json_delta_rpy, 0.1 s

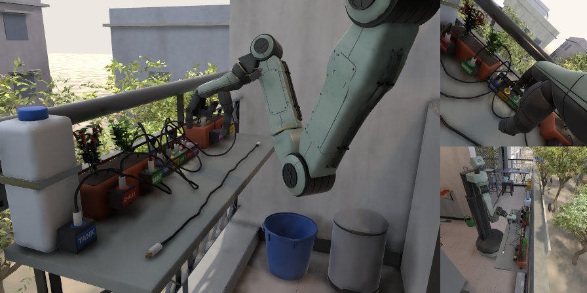R 560 -45 142, 14 8 -99, 80 58 16, 52, tips 19 7 149, 19 105 150, 8 53 89, -13 49 80. Base. Camera -155 613 371, 68 -68 -28, -70 -71 0

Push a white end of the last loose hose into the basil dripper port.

{"arm": {"position": {"x": 5.3, "y": -20.5, "z": 4.1}, "rotation": {"roll": -0.6, "pitch": -2.2, "yaw": -1.2}, "grip": 0.35, "thumb": {"thumb_x": 0.0, "thumb_y": 3.8, "thumb_z": -7.0}, "index": {"index_x": 0.0, "index_y": -3.6, "index_z": -6.0}}}
